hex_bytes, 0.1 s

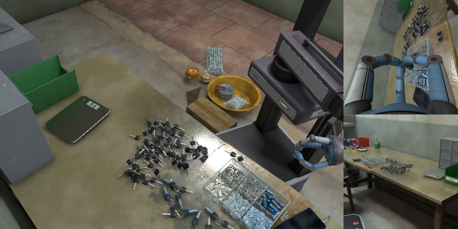R 409 702 517, -96 24 12, 23 97 -9, 9, tips 0 -10 131, 12 6 132, -12 6 132. Camera 905, 3 73 68, 100 -4 0

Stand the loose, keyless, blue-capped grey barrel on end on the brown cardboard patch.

80887B823800800800FFF800800800800800800800800800
